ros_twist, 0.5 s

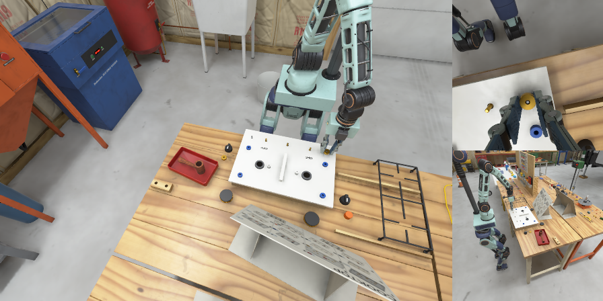R 341 157 948, 0 -1 -100, -3 100 -1, 24. Base. Camera 940 -48 1717, -52 -22 -82, -29 95 -6

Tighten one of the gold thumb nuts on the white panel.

twist: {linear: {x: 0.002, y: 0.001, z: 0.000}, angular: {x: 0.00, y: 0.00, z: -0.60}}
gripper: {position: 0.012}
cmd_vel: {linear: {x: 0.000, y: 0.000}, angular: {z: 0.000}}
